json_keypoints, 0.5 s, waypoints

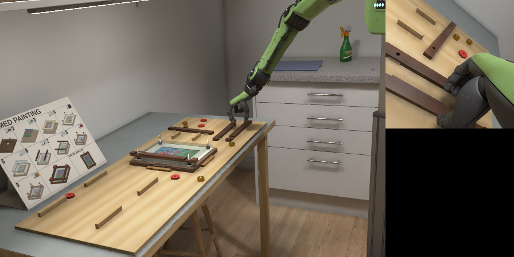R 61 -686 62, -3 2 -100, 36 -93 -3, 38, tips 15 20 125, 24 74 126, 6 73 125, -10 40 66. Base. Camera 1429 679 648, -60 -74 -30, -76 64 -7
{"arm": {"points": [64.7, -688.3, 181.5, 50.2, -659.2, 62.4, 70.9, -713.6, 60.8], "thumb": [14.9, 20.2, 124.5], "index": [24.1, 73.6, 125.6], "middle": [6.4, 73.4, 125.1], "ring": [-9.8, 40.4, 65.7]}, "base": [0.0, 0.0, 0.000]}

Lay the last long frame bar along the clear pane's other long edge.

{"arm": {"points": [64.3, -686.4, 145.5, 51.8, -659.3, 25.6, 75.4, -712.8, 25.4], "thumb": [15.0, 20.6, 124.5], "middle": [6.4, 72.7, 125.1], "ring": [-9.8, 40.4, 65.8]}}
